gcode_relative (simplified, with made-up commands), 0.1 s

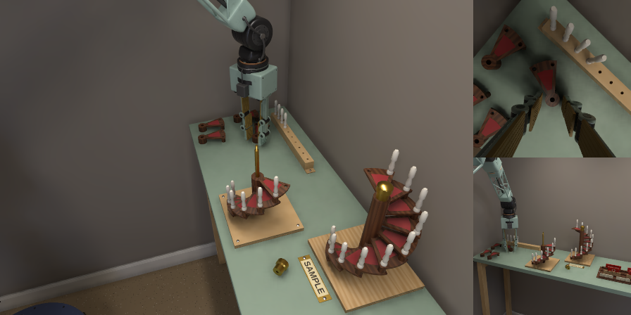R 955 227 29, 0 0 -100, 55 -83 0, 44. Base. Camera 696 -617 652, 17 76 -63, 96 -27 -7

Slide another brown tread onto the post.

G91 G1 X0.0 Y0.0 Z0.0 A0.0 B0.0 C0.0 S4.1
